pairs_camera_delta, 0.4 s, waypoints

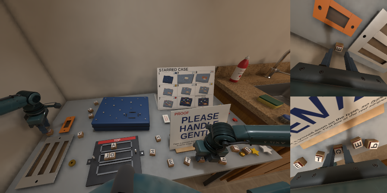R 265 290 481, 0 78 62, 100 3 -3, 27. L -556 176 572, -17 82 55, 42 57 -71, 38. Base. Camera 550, 0 -78 -62

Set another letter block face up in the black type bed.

R: position x=-13 y=-24 z=-20 rotation rx=+0.0 ry=+2.2 rz=+1.7 grip=-27 | base forward=+0 left=+0 turn_left=+0.0
